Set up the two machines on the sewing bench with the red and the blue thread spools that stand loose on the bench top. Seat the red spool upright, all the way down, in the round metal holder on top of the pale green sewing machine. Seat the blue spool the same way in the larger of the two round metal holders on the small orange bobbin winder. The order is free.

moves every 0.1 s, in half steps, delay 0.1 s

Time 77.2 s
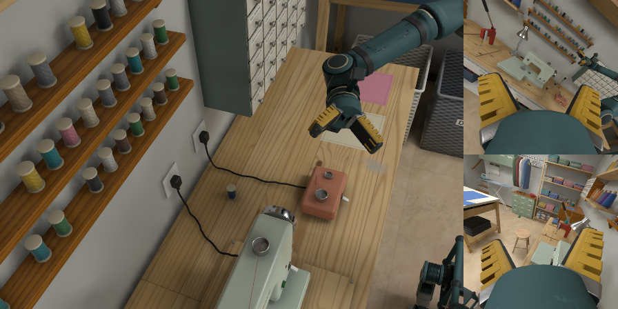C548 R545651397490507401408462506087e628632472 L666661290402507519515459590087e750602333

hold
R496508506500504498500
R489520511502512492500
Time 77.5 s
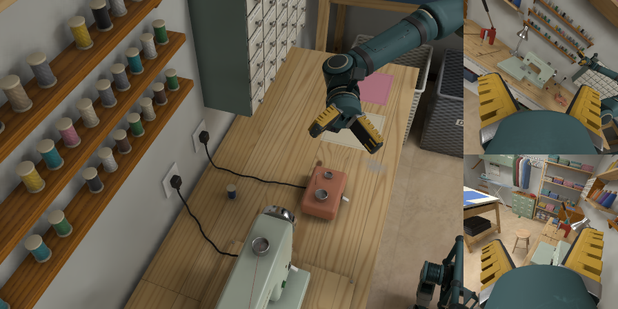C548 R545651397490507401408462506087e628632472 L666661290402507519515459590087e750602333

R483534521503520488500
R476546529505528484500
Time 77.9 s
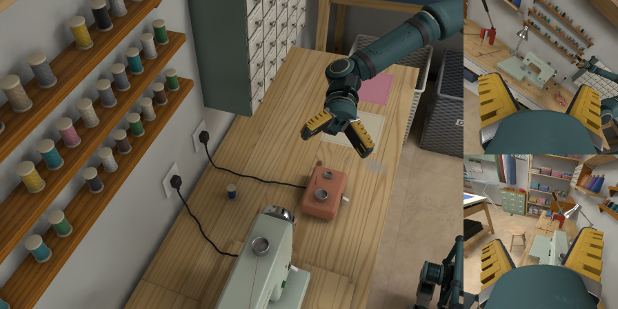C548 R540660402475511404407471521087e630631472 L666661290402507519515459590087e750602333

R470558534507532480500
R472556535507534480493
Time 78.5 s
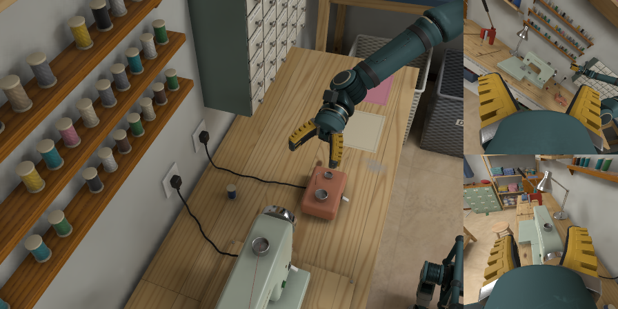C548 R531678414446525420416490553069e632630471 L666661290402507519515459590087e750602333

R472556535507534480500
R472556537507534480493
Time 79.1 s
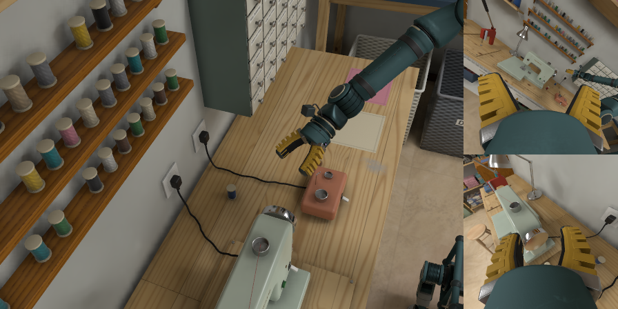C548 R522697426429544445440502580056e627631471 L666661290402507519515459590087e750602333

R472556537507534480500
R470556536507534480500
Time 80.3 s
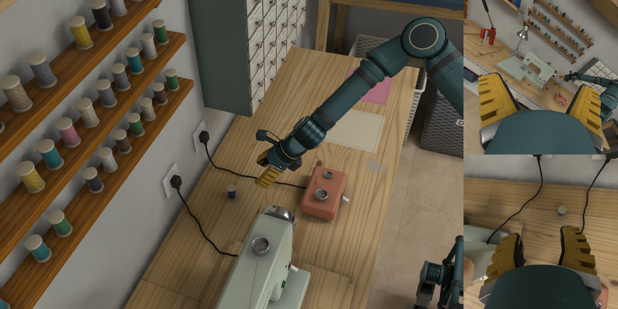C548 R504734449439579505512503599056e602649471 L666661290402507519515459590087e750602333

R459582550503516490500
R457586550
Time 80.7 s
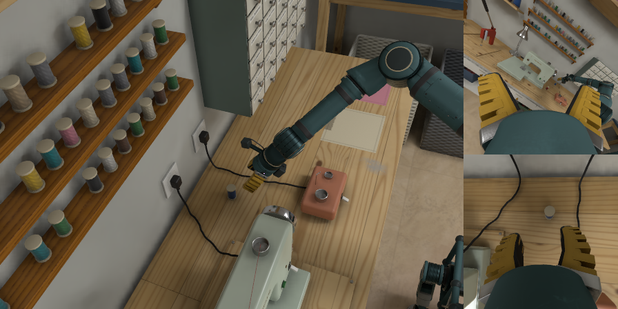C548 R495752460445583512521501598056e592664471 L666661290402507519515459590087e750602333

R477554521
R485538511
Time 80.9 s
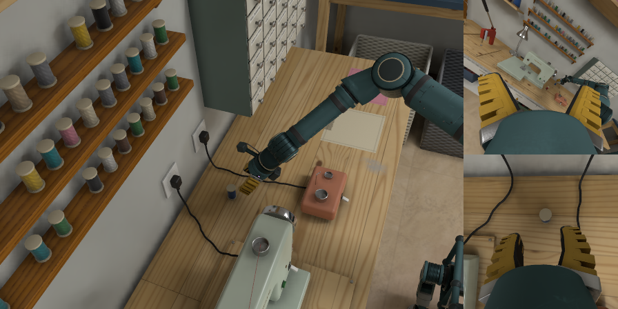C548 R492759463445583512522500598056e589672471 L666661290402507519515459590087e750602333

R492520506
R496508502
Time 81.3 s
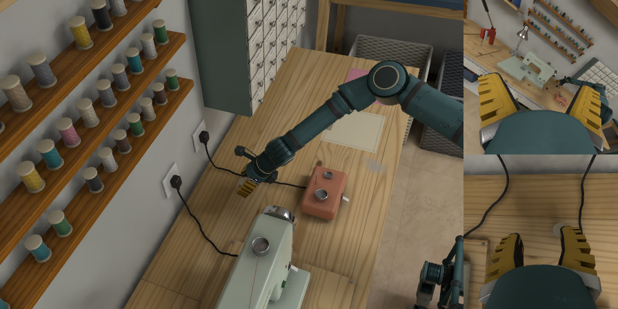C548 R491763464445582512521500598056e588677470 L666661290402507519515459590087e750602333

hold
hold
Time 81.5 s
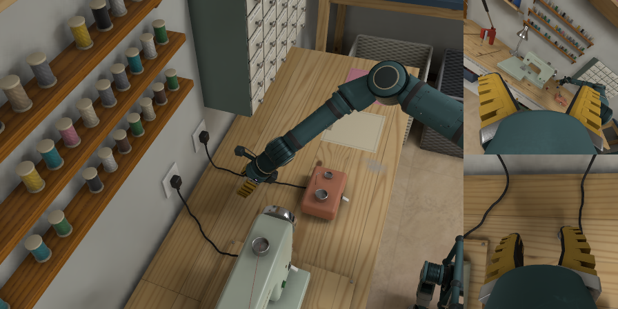C548 R491763464445582512521500598056e588677470 L666661290402507519515459590087e750602333

R509502513500502500500
R521502525500504500500
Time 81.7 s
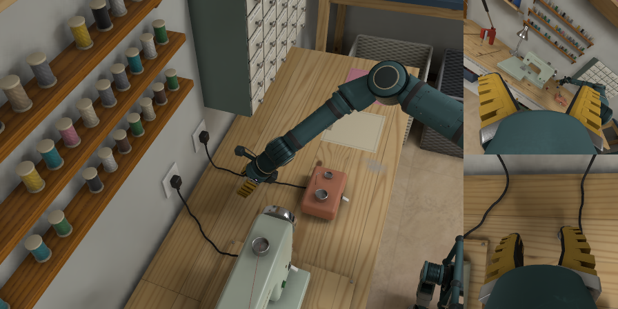C548 R491763464445582512522500598056e588677470 L666661290402507519515459590087e750602333

R530504536500508500500
R532504540500508500500e525490517
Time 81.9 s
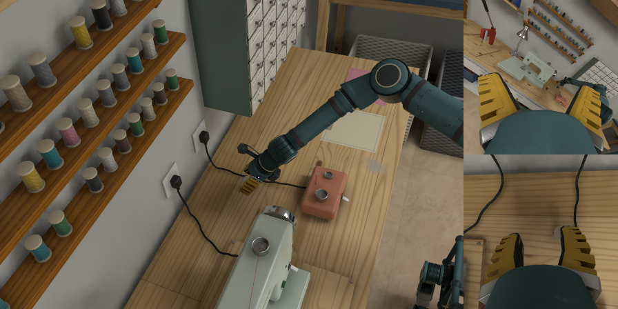C548 R494764468445582513524500597056e589677472 L666661290402507519515459590087e750602333

R526504531500506500500e515490511
R517502521500504500500
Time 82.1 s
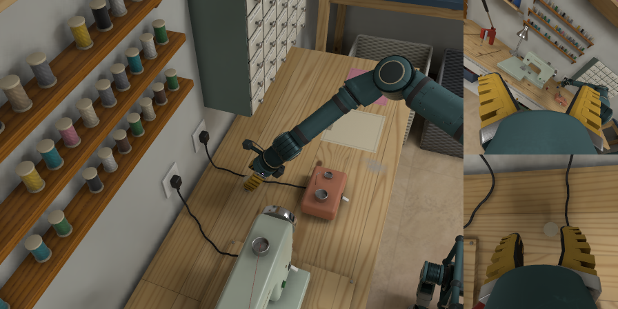C548 R497764472445582515527500596056e592676473 L666661290402507519515459590087e750602333

R508502508
R504500504500502500500
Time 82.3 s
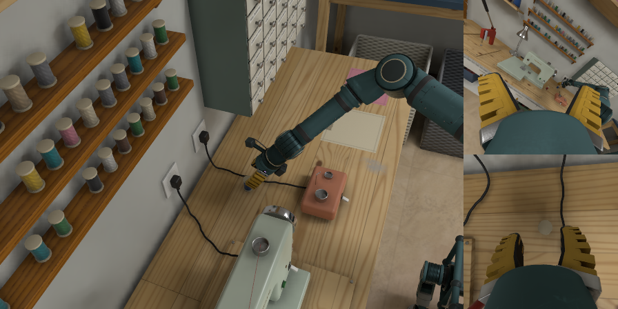C548 R499764474445582516528500596056e593675474 L666661290402507519515459590087e750602333

R500500500
hold
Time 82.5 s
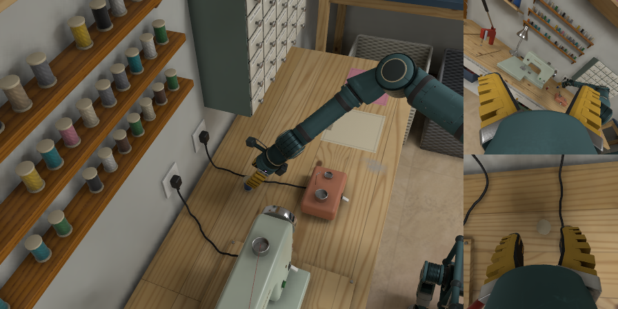C548 R499764474446582516528500596056e594675474 L666661290402507519515459590087e750602333

hold
hold
R490520505
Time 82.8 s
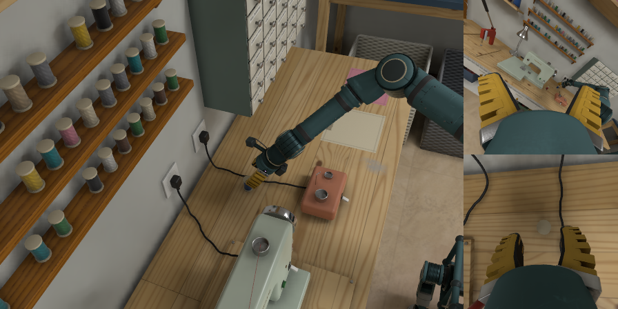C548 R499764474446582516528500596056e594675474 L666661290402507519515459590087e750602333

R481540509500500500492
R475554513
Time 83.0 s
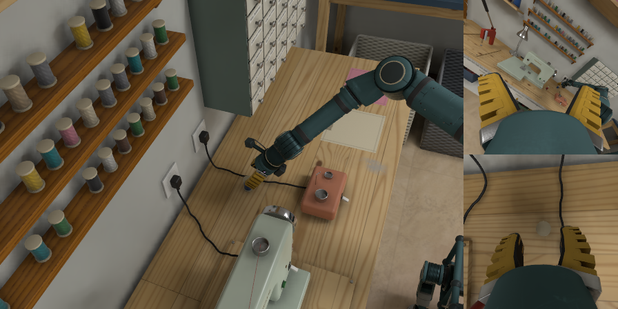C548 R497767474445582516528500596056e593677474 L666661290402507519515459590087e750602333

R475552513500500500485
R481540509
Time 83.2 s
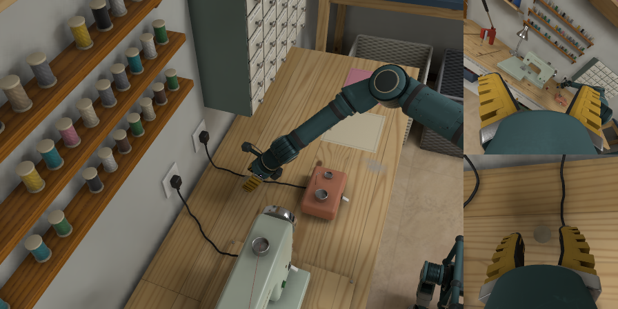C548 R495773476446582516528500596046e590682473 L666661290402507519515459590087e750602333

R488526505
hold
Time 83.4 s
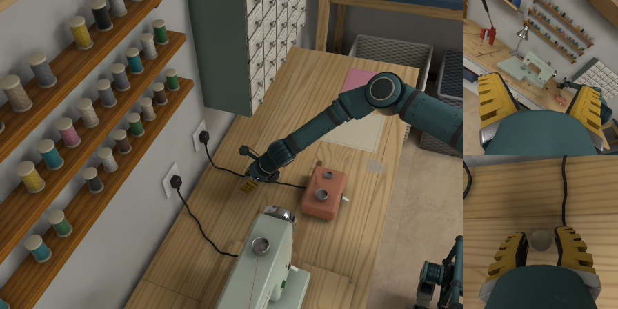C548 R493777477446582516528500596043e588687471 L666661290402507519515459590087e750602333

R498504502
hold
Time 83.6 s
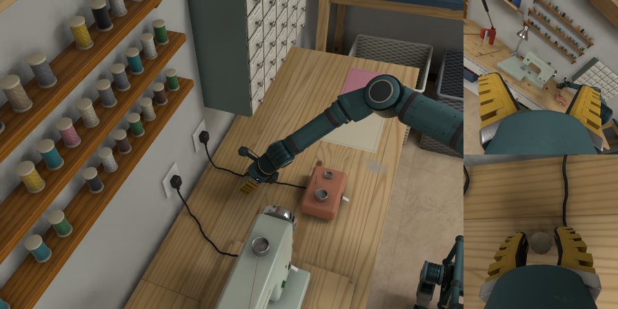C548 R492778477446582516528500596043e588689471 L666661290402507519515459590087e750602333

R500500500500500500474
hold
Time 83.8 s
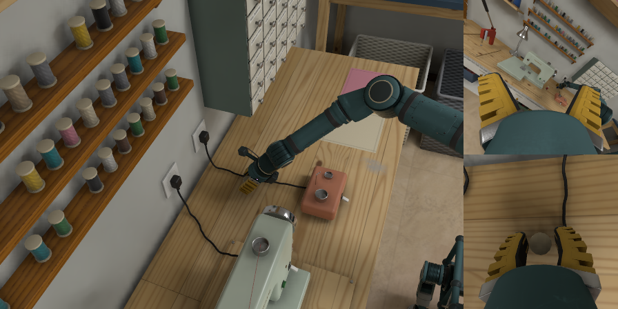C548 R492778477446582516528500596043e588689471 L666661290402507519515459590087e750602333

hold
hold
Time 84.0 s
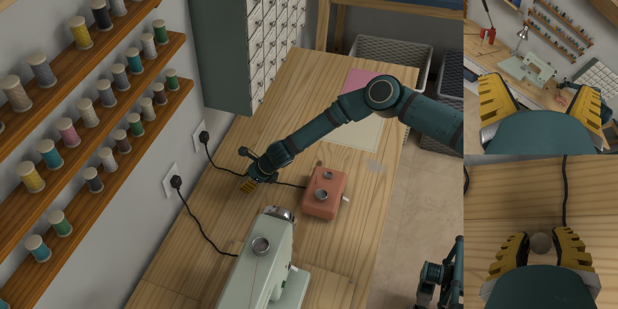C548 R492778477446582516528500596029e588689471 L666661290402507519515459590087e750602333

hold
hold
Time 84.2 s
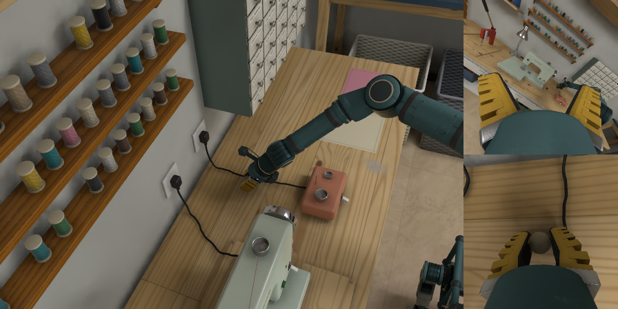C548 R492778477446582516528500596027e588689471 L666661290402507519515459590087e750602333

hold
R500502500500500500493
R500502500500500500504
hold
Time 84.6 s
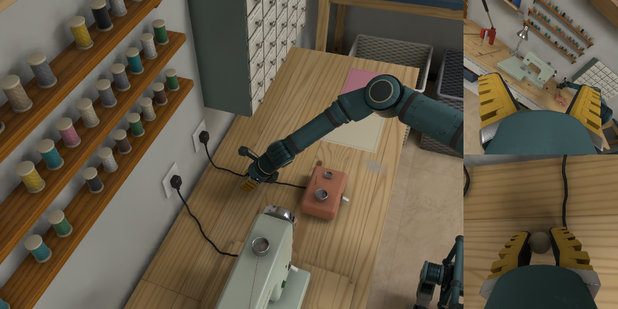C548 R492778477445582516528500596027e588689471 L666661290402507519515459590087e750602333

hold
hold
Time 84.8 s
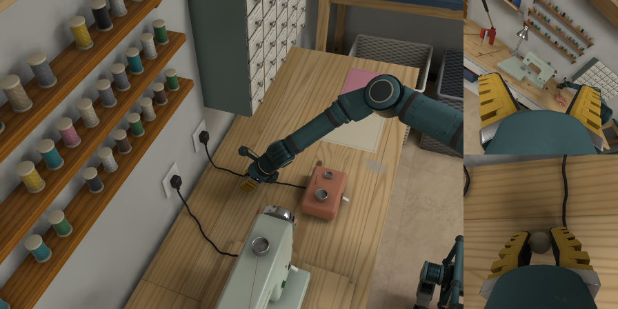C548 R492778477445582516528500596027e588689471 L666661290402507519515459590087e750602333

hold
hold
R502486500
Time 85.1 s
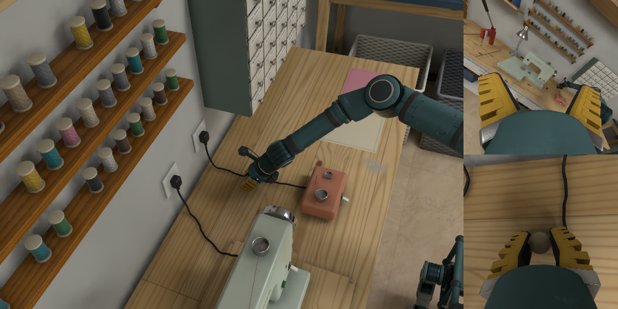C548 R492778477445582516528500596027e588689471 L666661290402507519515459590087e750602333

R506468496
R521444489500502498500
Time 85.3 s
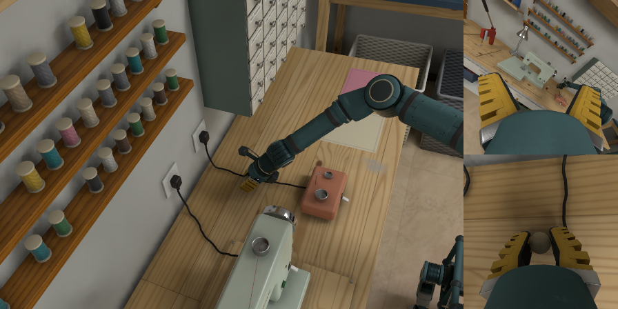C548 R493777477446582516528500596027e588688471 L666661290402507519515459590087e750602333

R541430478498504496500e525422515
R562430469496506494500e535412516
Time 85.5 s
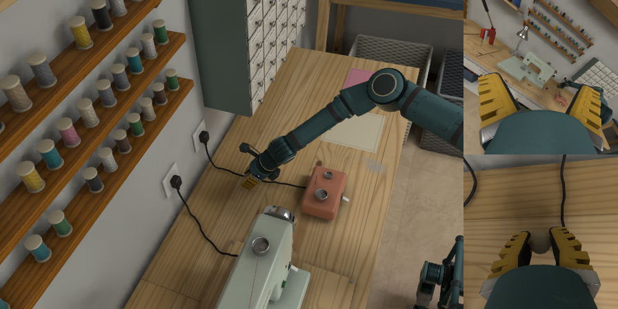C548 R494771476446583516529500596027e590683473 L665661290402507519515459590087e750602333

R576438462496508492500e541414514
R586448457497510490500
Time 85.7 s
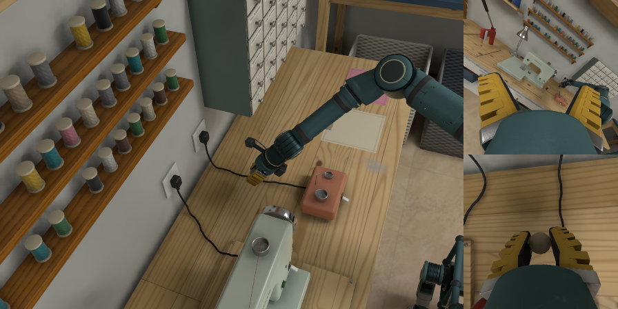C548 R501763473448584517531500595027e594673474 L666661290402507519515459590087e750602333

R591458453497510490500
R595466451495508490500
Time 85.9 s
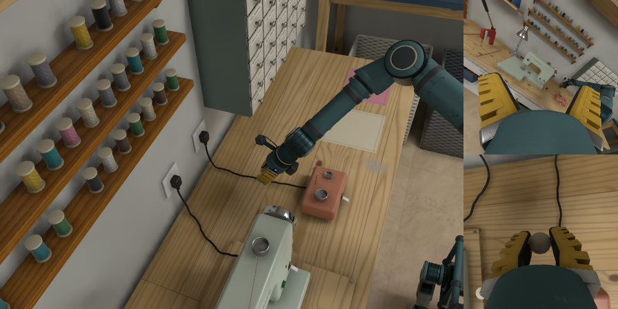C548 R510757468451585518534500594027e599664476 L666661290402507519515459590087e750602333

R595468451495508490500
R595472453497510490500
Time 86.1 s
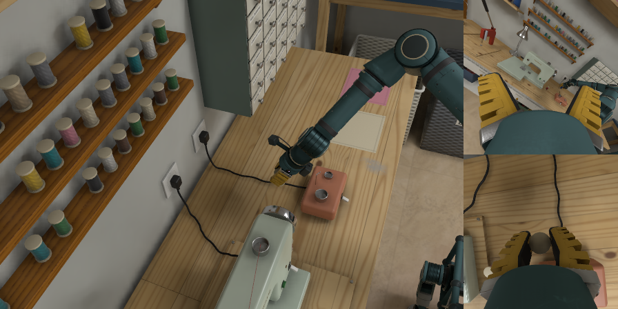C548 R520753462455587518537501593027e604658477 L666661290402507519515459590087e750602333

R597474453497510490500
R594480457497508490500
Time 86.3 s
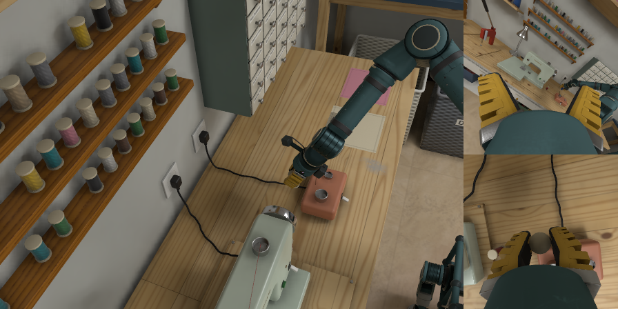C548 R530750457458589518541501591027e608652477 L666661290402507519515459590087e750602333

R590486463496508492500
R580496472496508494500
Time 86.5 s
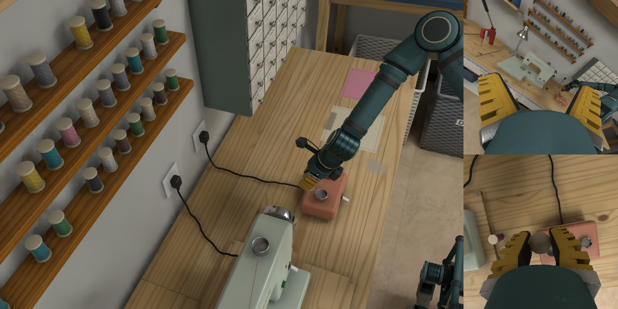C548 R540748452462590518544500590027e613647476 L666661290402507519515459590087e750602333

R565506482496506494500
R545510488
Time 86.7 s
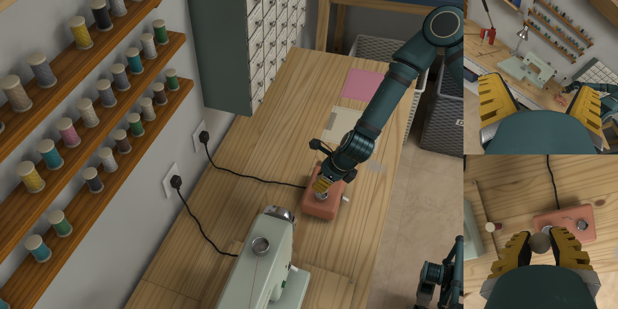C548 R549747449464591519546500589027e617645476 L666661290402507519515459590087e750602333

R524508495
R514506499
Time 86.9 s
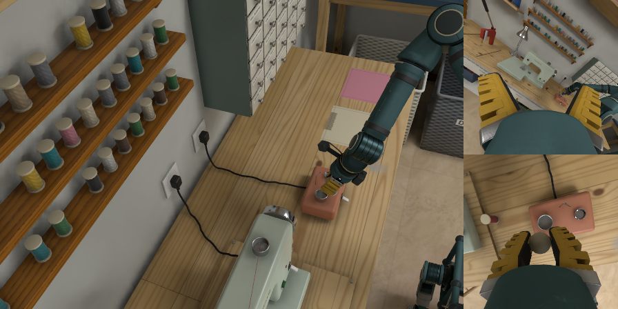C548 R554748448466592518547501588027e619645477 L666661290402507519515459590087e750602333

R508504500
hold
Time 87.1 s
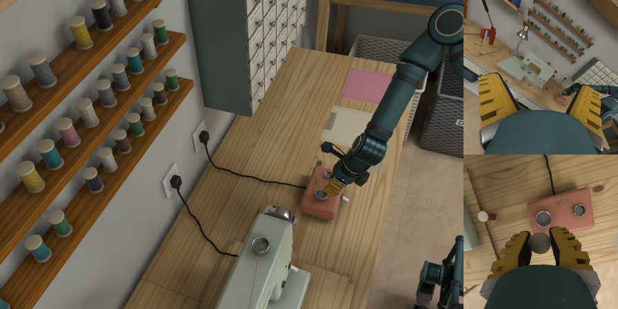C548 R556749447466592518547500588027e619645478 L666661290402507519515459590087e750602333

hold
hold
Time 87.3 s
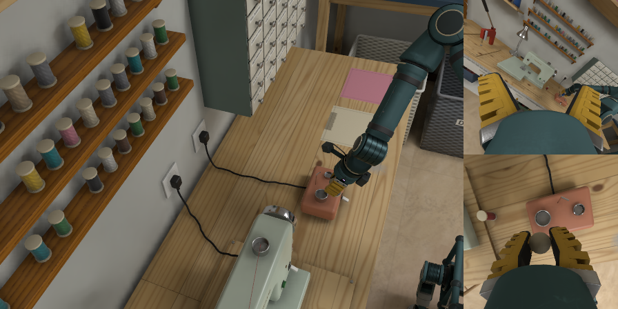C548 R556749447466592518547500588027e620645478 L666661290402507519515459590087e750602333

R500500500
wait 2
R492504506
R481510513
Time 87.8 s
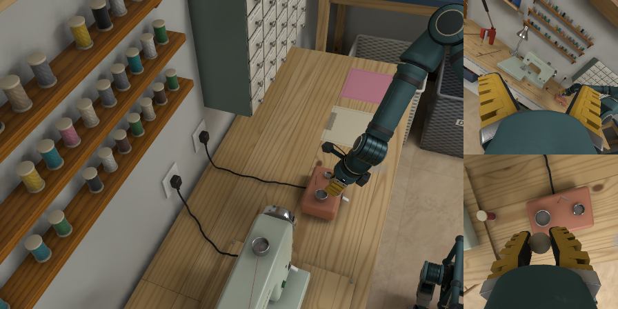C548 R556749448466592518547500588027e620645478 L666661290402507519515459590087e750602333

R471518520
R467526524
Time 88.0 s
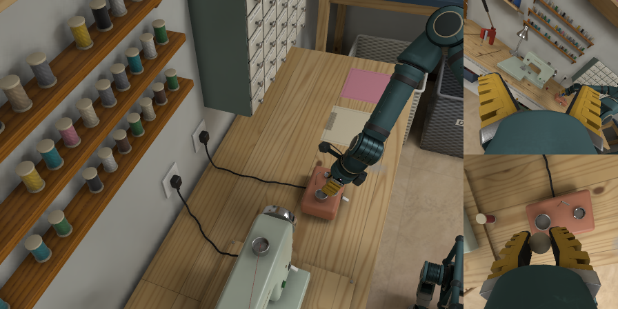C548 R554750449466592518547501588027e619646478 L666661290402507519515459590087e750602333

R471528520
R481526513
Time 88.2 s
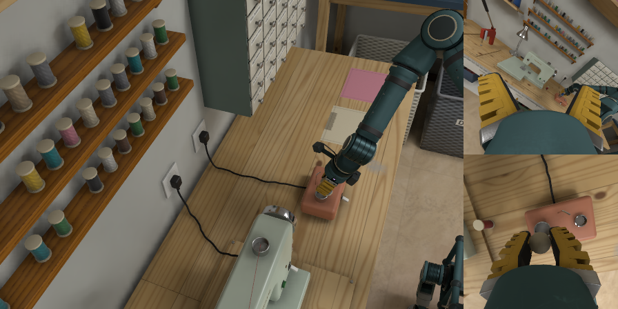C548 R550754452466592518547500588027e617649479 L666661290402507519515459590087e750602333

R490520507
R494512504
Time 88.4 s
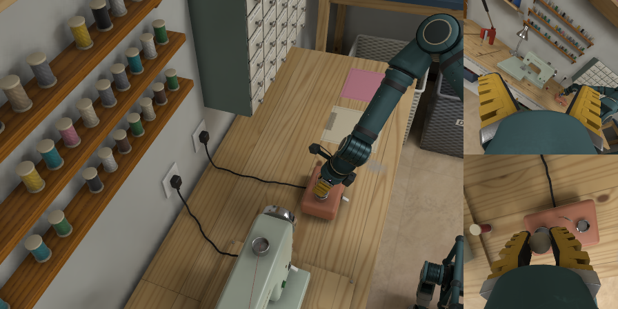C548 R548756453466592518547500588027e615652480 L666661290402507519515459590087e750602333

R494508504
R494506504
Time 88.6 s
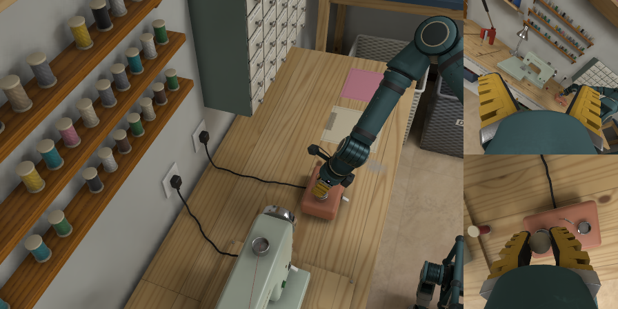C548 R548757454466592518547500588027e615654480 L666661290402507519515459590087e750602333

R498504500504500506500
R504504498509500515500
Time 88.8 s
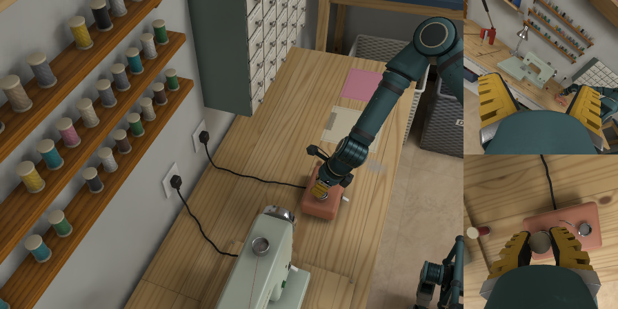C548 R547758454466592518547500588027e614655480 L666661290402507519515459590087e750602333

R508506496511500521500
R508508496511500523500
